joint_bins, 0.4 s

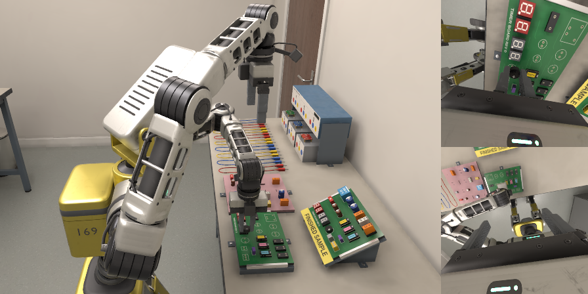R joints 160 -13 -130 47 -7 110 -132, 338 52 476, 0 0 -100, 0 -100 0, 110. L joints 95 38 -102 123 88 -81 -8, 344 110 60, 0 1 -100, 100 -5 0, 21. Torso joints 411. Base. Camera 149 -753 793, 11 88 -46, 99 -12 1

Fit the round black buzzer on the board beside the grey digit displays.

128 128 128 127 128 129 128 255 122 120 123 126 119 133 135 0 127 128 128 128
